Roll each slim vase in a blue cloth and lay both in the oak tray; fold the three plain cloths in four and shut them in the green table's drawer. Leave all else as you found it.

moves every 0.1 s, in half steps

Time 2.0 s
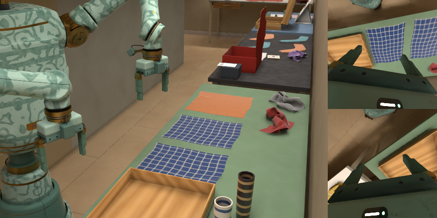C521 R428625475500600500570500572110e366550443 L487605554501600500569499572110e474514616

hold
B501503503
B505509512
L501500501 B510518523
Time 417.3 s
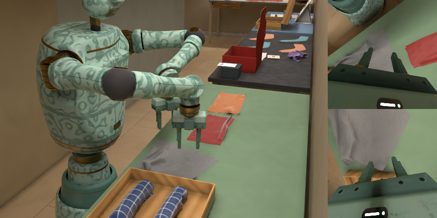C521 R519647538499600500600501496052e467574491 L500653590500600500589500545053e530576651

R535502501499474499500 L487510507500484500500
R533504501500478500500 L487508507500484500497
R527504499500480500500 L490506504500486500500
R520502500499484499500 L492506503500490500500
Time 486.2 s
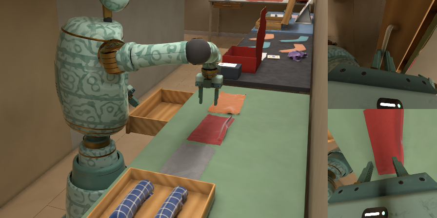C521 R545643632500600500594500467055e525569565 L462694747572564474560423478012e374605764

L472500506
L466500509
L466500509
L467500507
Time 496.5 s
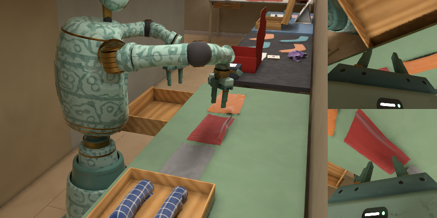C521 R556643628494600498550501413055e527572567 L512642694504600496581499559056e477583759

R518500493497534503500 L520502429496478499500
R517500494497532503500 L520504432497478497500
R517500494499532501500 L520504435497480497500
R514502494499532501500 L521506433497480497500
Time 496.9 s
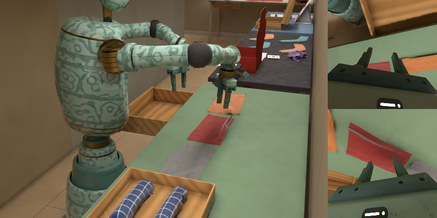C521 R561643627491600498527501404055e527573568 L517643679506600495570500571056e486582748

R514506494499530501500 L522508432497478497500
R516510496500530503500 L525512429497478497500
R516512496501532501500 L524514428497478497500
R516516496501532501500 L525518426499478496500
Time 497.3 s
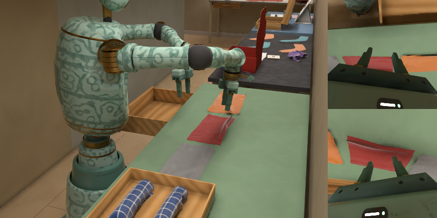C521 R564645626489599500503501400055e527576569 L522646664508600494557500582056e493582733

R516518496499530501500 L525518429499478496500
R514520497500528503500 L524518431497480497500e517520432
R513520499500528503500 L524516436497480497500
R513518499500526500500 L522516441499482496500
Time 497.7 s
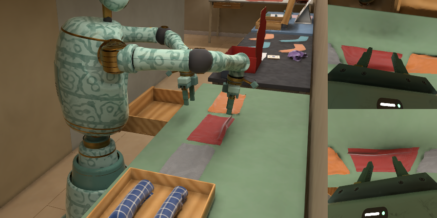C521 R567650625487599503481500402055e528580570 L528650649510599495544500590056e497585718

R510516499500522500500 L520516446499484496500
R508514497500518500500 L515512456497488497500
R506510497500514500500 L513508467499490499500
R503504500500508500500 L507504482499494499500
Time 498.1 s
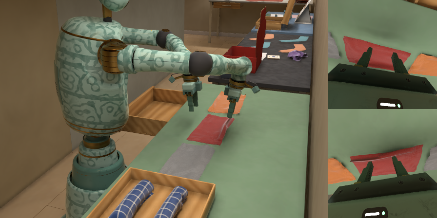C521 R569653625487599505468500405055e528582571 L532653639512599496534500594056e498587707

hold
hold
hold
R493510499 L506512497
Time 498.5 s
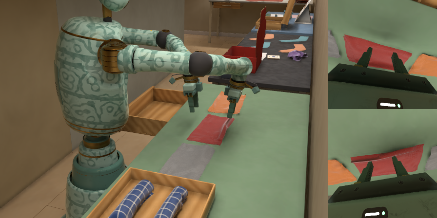C521 R570653625487599505467500406055e528582571 L532653639513599495533500594056e498587707

R487522499501502501500 L511526491499502499500
R483532497 L516536487
R479534499501504501500 L518542487500504497500
R477536500 L520544486500504497500
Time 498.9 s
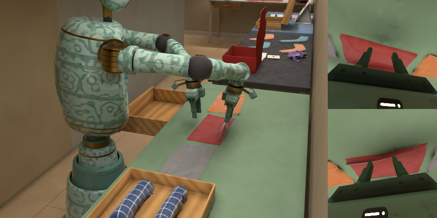C521 R566659625486599506465500406055e528586569 L535661636514599495535500594056e497593703

R479534499501502501500 L520542486500504497500
R483530497501502501500 L517534489
R484524499 L514526491499502499500
R492512500500502500500 L506514494
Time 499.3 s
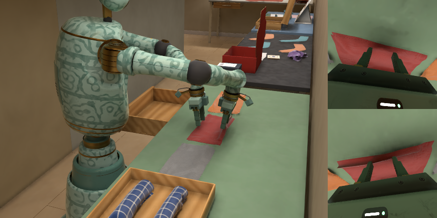C521 R563666624486599507463501407055e527589568 L539668634514599494537500593056e496599698

hold
hold
hold
R497504500 L499502501
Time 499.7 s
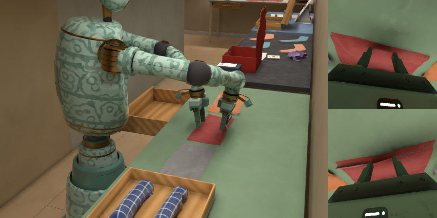C521 R563667624486599507463501407055e527590567 L539669634515599494537500593056e496599698

R497508500 L500504503
R499510499 L500506503
R500510500 L500506503
L499504501
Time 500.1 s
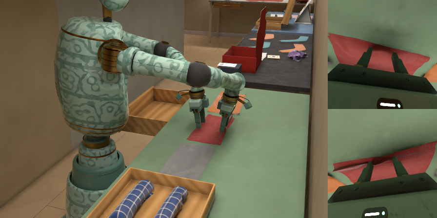C521 R562669624486599507463501407055e527591568 L540671635514599494537500593056e496600698

R499502499
R499500499
hold
hold
R499504501 L500502500
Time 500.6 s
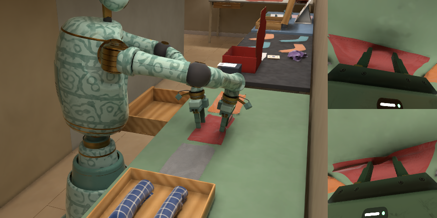C521 R562669624486599507463501407055e527591568 L540671635515599494537500593056e496600698

R500508500 L500504500
R500510500 L499508499
R499510499 L497508500
R497508500 L499506501
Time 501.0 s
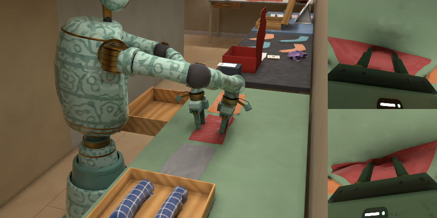C521 R562671624486599507463501407055e527592568 L539673634515599494537500593056e495601697

R499506499 L500504500
L500504500
R499506499
hold
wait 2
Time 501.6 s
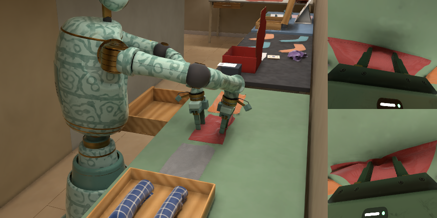C521 R562671624486599506463500407055e527592568 L539673634515599494537500593056e495601697

R500506500500500500493 L500504500500500500492
R500504500500500500490 L500504500500500500490
R499504499500500500493 L500504500500500500493
hold
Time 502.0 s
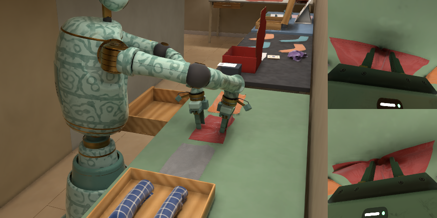C521 R562671624486599506463500407041e527592569 L539673634515599494537500593042e495601697

hold
R500504500501500501493 L500504500500500500492
hold
hold
hold
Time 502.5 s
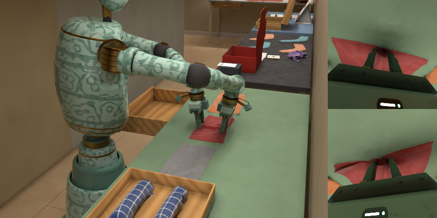C521 R562671624485599506463500407035e527592569 L539673634515599494537500593034e495601697

R500504500500500500492 L500504500500500500493
hold
hold
hold
R499504499500500500493 L499504501500500500493
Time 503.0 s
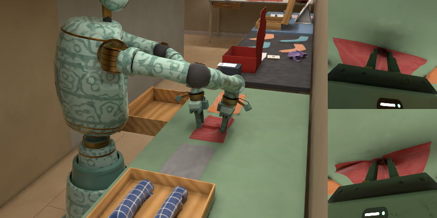C521 R562671624485599506463500407027e527592569 L539673634515599494537500593027e495601697

hold
hold
hold
R500504500500500500493 L500504500501500501492
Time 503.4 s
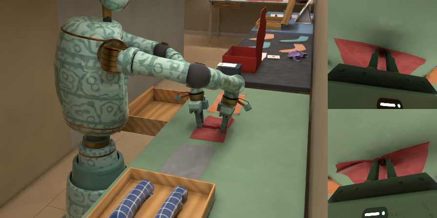C521 R562671624486599506463500407014e527592569 L539673634515599494537500593014e495601697

hold
L500504503500500500500
hold
R499504499500500500494 L501504501500500500494
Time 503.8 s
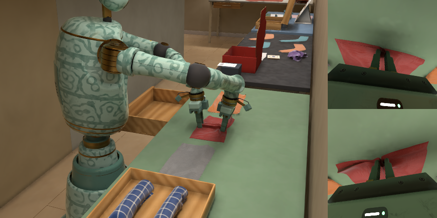C521 R562671624486599506463500407007e527592569 L539673634515599494537500593012e495601697

hold
hold
hold
R500504500500500500495 L499504501500500500494
hold
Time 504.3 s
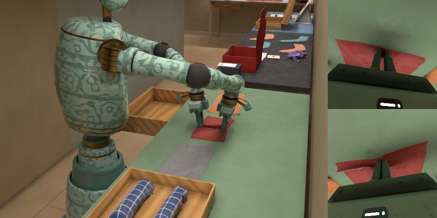C521 R562671624486599506463501407003e527592568 L539673634515599494537500593011e495601697

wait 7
L501502501
hold
L500500500
L499500501
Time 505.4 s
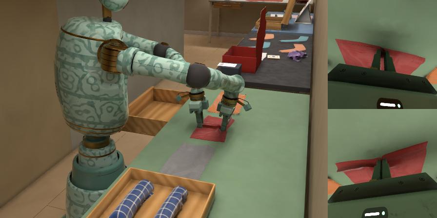C521 R562671624486599506463501407003e527592568 L539673634514599494537500593011e495601697

R499502499
hold
L500500500
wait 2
R500500500 L500498500
hold
R500498500 L500496500
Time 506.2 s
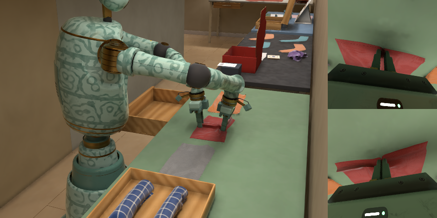C521 R562671624486599506463501407003e527592568 L540672635514599494537500593011e495601697

R499496499
R499494499 L499496501
R500494500 L499496501
R500494500 L499494499
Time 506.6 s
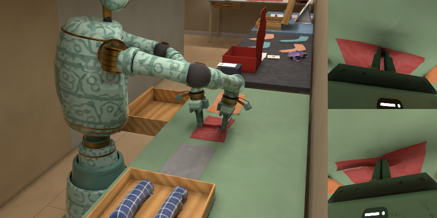C521 R562670624486599506463501407003e527592568 L540672635514599494537500593011e496601698

R500490500 L499492499
R499488499 L499488499
R499486501 L499484501
R499484501 L499482501
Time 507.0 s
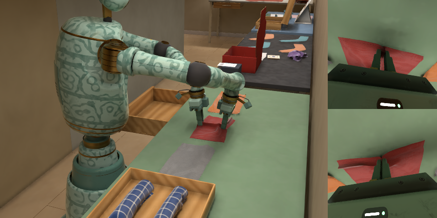C521 R562668624486599506463501407003e527591568 L539669634515599494537500593011e496599698

R500484500 L500484500
R500486500 L499488499
L499492499
hold
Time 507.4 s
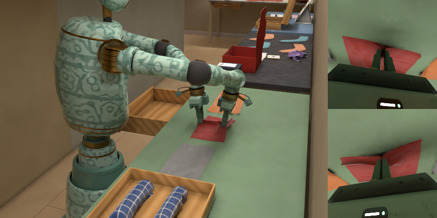C521 R563666624486599506463501407003e527589567 L539667634514599494537500593011e496598699

hold
hold
hold
R499506499 L500508500
R499512499 L500514500
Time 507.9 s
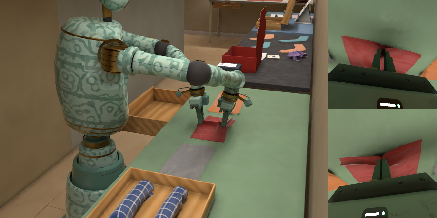C521 R562667624486599506463500407003e527589567 L540668635514599494537500593011e496598698

R499514499 L500518500
R499514499 L501518499
R499514501 L500518500
R499512501 L500514500
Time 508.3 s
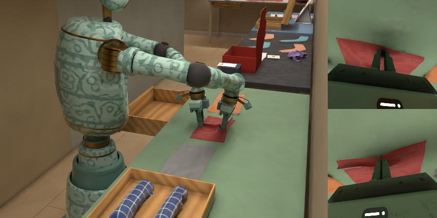C521 R562670624486599506463500407003e527591568 L540672634514599494537500593011e495601697

R500508500 L500510500
R499506499 L499508499
hold
hold
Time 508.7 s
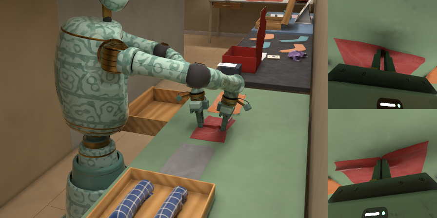C521 R562671624486599506463501407003e527592568 L540673634515599494537500593011e495602697

hold
R500500500
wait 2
R503500500
hold
R500500500
hold
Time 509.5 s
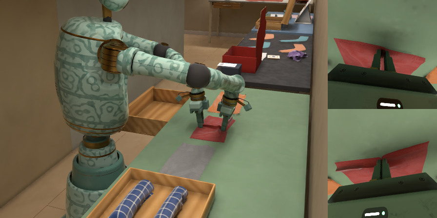C521 R563671624486599506463500407003e527592568 L540673634515599494537500593011e495602697

L500506500500500500510
L500506500500500500505
hold
L499506501500500500506
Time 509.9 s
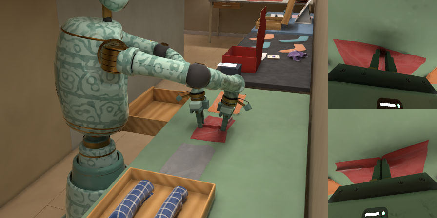C521 R562671624486599506463501407003e527592568 L540673634515599494537500593016e495602697

L499506501
hold
L499506499501500499507
hold
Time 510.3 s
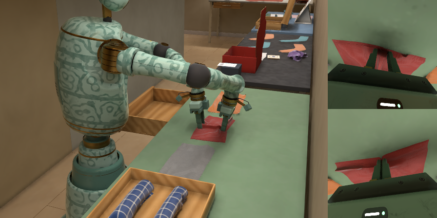C521 R562671624486599506463500407003e527592568 L540673634515599494537500593028e495602697

L499506499500500500507
hold
L499506501500500500508
hold
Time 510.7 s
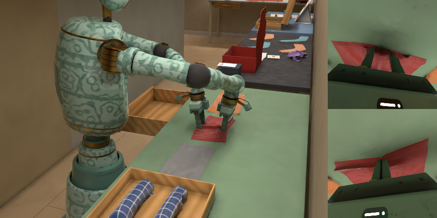C521 R562671624486599506463500407003e527592568 L540673634515599494537500593043e495602697

L500506500500500500507
hold
L499506501501500501507
hold
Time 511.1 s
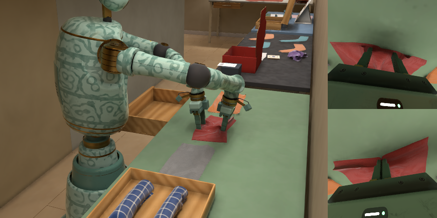C521 R562671624486599506463501407003e527592568 L540673634515599494537500593055e495602697

hold
hold
L499500501
L499496501
L500492500
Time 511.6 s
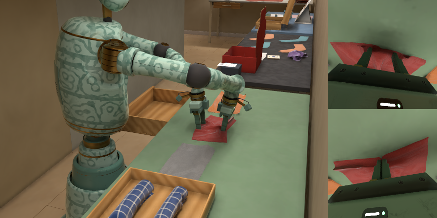C521 R563671624486599506463500407003e527592568 L540672634514599494537500593056e495602697

L500488500500500500503
L503490500500500500503
L507496501500500500503
L510500501
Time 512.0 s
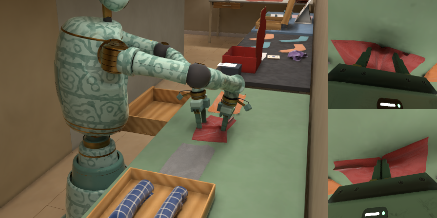C521 R563671624486599506463501407003e527592568 L541671635514599494537500593060e495601697

L510500501
hold
hold
hold
L500504500
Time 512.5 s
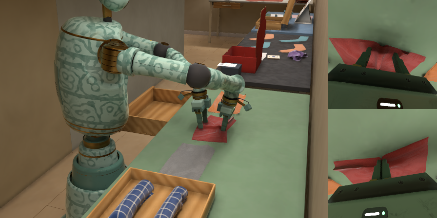C521 R563671624486599506463501407003e527592568 L542671635514599494537500593060e495601696

L500508500
L500510500
L500510500
hold
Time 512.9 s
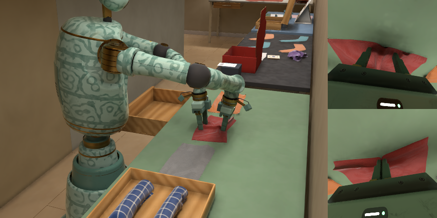C521 R562671624486599506463501407003e527592568 L542673635514599494537500593060e495602695

hold
hold
L499506501500500500492
hold
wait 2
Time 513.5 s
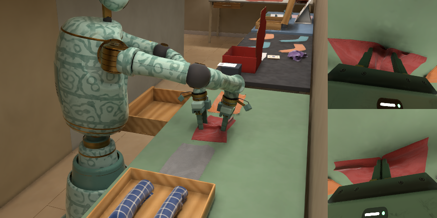C521 R562671624486599506463501407003e527592568 L542673635514599494538500593053e495602696

L500506500500500500492
hold
hold
hold
L499506501500500500492
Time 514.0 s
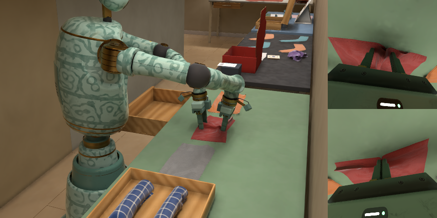C521 R562671624486599506463501407003e527592568 L542673635514599494538500593045e495602695

hold
hold
hold
L499506499500500500492
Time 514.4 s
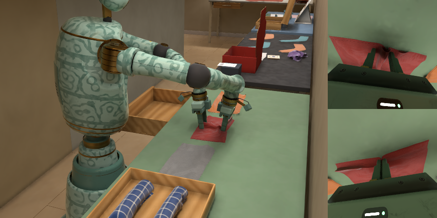C521 R562671624486599506463501407003e527592568 L542673635514599494538500593030e495602696

hold
L499506501
hold
L499506501500498500492
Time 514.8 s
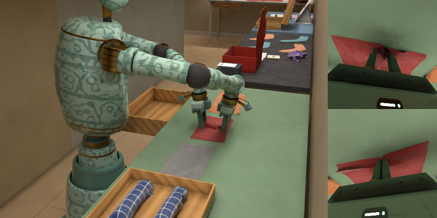C521 R562671624486599506463501407003e527592568 L542673635515599494538500593022e495602696

hold
L499506501500500500500
hold
L499506501500500500492
hold
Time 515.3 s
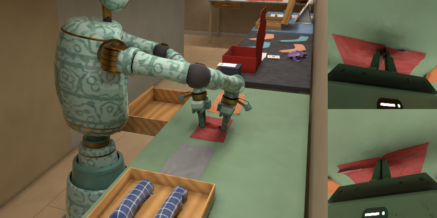C521 R562671624486599506463501407003e527592568 L542673635515599494537500593015e495602696

hold
hold
L499506499500500500494
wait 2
L497506500
hold
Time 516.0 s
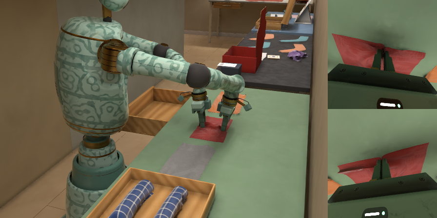C521 R562671624486599506463500407003e527592568 L542673635515599494537500593009e495602696

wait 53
L499504499
R500498500
L497502500
R500496500 L497500500
L499498499500500500495
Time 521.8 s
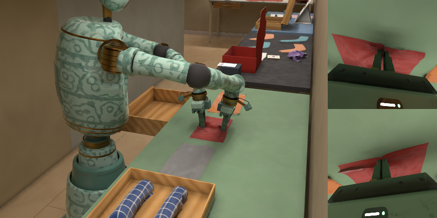C521 R563671624486599506463500407003e527592568 L542673635515599494537500593008e495602696

R499494499 L499494499
R499494499 L499492499
R500492500 L499490501
R499488501 L499486501
